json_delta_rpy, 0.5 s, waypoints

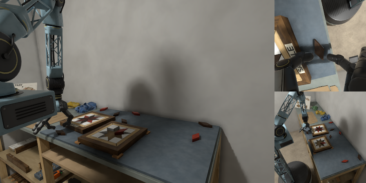R 483 251 57, -3 2 -100, -86 51 4, 38, tips 0 -32 157, 30 124 157, 0 30 160, -30 125 157. Base. Camera -181 -535 420, 92 36 -17, 36 -93 -4

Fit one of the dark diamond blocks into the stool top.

{"arm": {"position": {"x": 0.6, "y": -1.2, "z": -22.8}, "rotation": {"roll": 0.1, "pitch": -0.1, "yaw": 0.1}, "thumb": {"thumb_x": 0.0, "thumb_y": 0.3, "thumb_z": 0.0}, "index": {"index_x": 0.0, "index_y": -0.5, "index_z": 0.5}, "middle": {"middle_x": 0.0, "middle_y": -1.1, "middle_z": 0.0}, "ring": {"ring_x": 0.0, "ring_y": 0.1, "ring_z": -0.1}}, "base": {"forward": 0.2, "left": 0.0, "turn_left": 0.0}}
